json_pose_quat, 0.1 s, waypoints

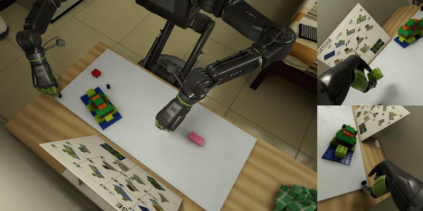R 644 -138 62, 0 0 -100, 61 79 0, 19, tips 15 23 124, 15 70 126, 6 44 74, -10 40 66, -22 39 59. L 528 340 137, 0 1 -100, -96 26 1, 16, tips 15 -23 124, 15 -65 126, 7 -45 63, -10 -42 56, -22 -42 51. Base. Camera 808 480 877, -39 -25 -89, -58 81 3
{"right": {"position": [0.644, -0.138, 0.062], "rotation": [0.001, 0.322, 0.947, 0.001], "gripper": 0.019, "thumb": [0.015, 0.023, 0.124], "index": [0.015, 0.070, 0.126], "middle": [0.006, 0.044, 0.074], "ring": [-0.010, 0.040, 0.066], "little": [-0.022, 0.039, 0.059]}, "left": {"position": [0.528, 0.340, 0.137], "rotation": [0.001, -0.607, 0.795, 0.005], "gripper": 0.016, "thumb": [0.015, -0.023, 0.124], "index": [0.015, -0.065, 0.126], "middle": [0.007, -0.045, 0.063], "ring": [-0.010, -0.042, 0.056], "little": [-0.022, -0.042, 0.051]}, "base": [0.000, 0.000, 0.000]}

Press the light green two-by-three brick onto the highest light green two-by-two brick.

{"right": {"rotation": [0.002, 0.321, 0.947, -0.001], "gripper": 0.018, "middle": [0.005, 0.044, 0.074], "little": [-0.021, 0.039, 0.060]}, "left": {"position": [0.530, 0.306, 0.143], "rotation": [0.000, -0.619, 0.786, -0.002], "gripper": 0.001, "thumb": [0.016, -0.038, 0.121], "index": [0.017, -0.049, 0.121], "little": [-0.021, -0.041, 0.051]}}
